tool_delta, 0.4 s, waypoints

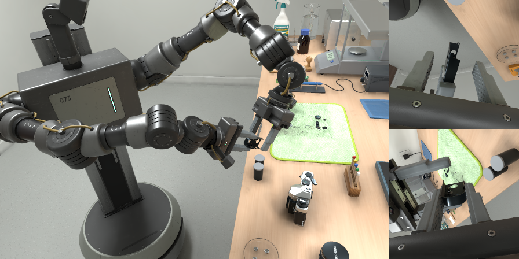R 107 518 633, 76 51 41, -46 86 -21, 31. L 136 527 643, -45 86 -25, 47 -1 -88, 56. Camera 704, -6 59 81, 100 10 0

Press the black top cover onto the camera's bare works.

R499499499500501606497 L499499499500500500500
